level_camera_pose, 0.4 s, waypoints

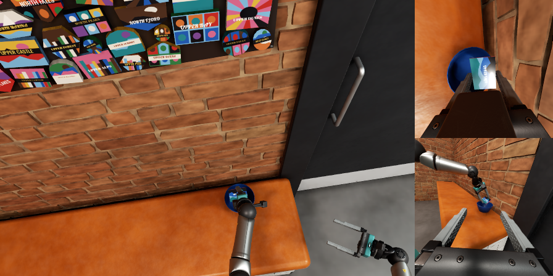R 352 1333 277, -90 7 43, 43 -3 90, 80. L -9 1429 472, -13 81 57, -11 -58 80, 55. Camera 2045, -9 88 47, 99 11 0
R588833319410507543543497590080 L498857368487581557489442580055

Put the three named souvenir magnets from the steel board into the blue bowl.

L498867369480577560483437576045
